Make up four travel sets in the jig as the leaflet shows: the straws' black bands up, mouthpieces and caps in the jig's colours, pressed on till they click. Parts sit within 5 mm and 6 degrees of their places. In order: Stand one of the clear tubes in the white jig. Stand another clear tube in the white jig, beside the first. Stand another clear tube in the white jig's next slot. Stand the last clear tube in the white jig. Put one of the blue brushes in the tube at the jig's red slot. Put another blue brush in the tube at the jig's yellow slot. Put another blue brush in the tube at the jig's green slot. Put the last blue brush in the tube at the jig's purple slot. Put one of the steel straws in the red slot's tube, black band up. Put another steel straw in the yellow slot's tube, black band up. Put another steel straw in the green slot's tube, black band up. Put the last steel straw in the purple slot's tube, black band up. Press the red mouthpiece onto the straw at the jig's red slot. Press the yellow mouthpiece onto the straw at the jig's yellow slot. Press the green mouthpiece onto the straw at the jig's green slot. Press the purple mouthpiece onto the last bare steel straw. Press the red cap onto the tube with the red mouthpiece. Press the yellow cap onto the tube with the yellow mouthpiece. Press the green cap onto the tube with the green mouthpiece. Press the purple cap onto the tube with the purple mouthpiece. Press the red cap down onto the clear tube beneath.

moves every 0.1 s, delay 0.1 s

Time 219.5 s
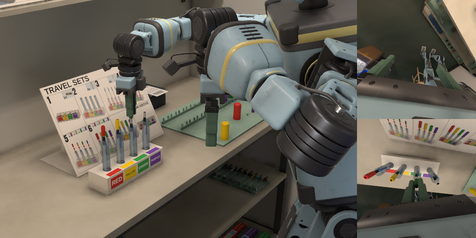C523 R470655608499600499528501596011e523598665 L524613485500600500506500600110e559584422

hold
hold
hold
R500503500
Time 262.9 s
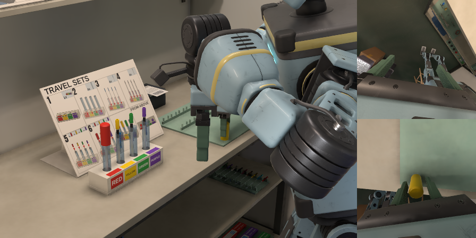C523 R548697666500600499529501596046e603595693 L519613470500600500506500600110e555584407

R499500500500500501460
R500500500499500500460
R500500500500500500470
hold
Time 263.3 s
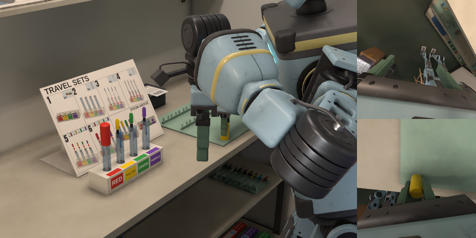C523 R548697666499600499529501596029e603594693 L519613470500600500506500600110e555584407

hold
hold
R500492500
R499483500
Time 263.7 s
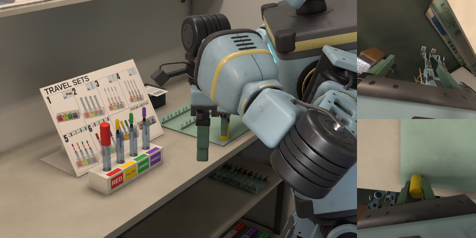C523 R548696666499600499529501596029e604594693 L519613470500600500506500600110e555584407

R495477496
R490475489500500499500
R479471480500500498500
R469469472501500498500
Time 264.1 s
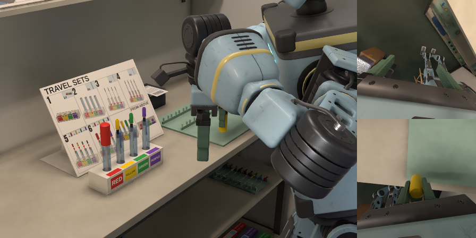C523 R543684661500600499529501596029e604594693 L519613470500600500506500600110e555584407

R465469468501500497500
R463470467501500497500
R462471467501500497500
R461472467501500497500e441502493
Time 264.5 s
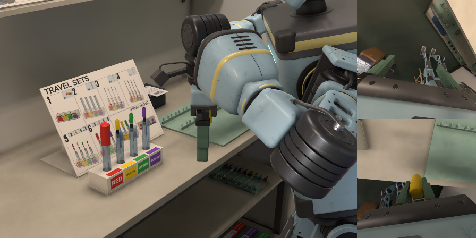C523 R527670647504600501529498596029e583598693 L519613470500600500506500600110e555584407

R460473467501500497500
R459473467502500497500
R459475466502500496500
R458477467501500496500
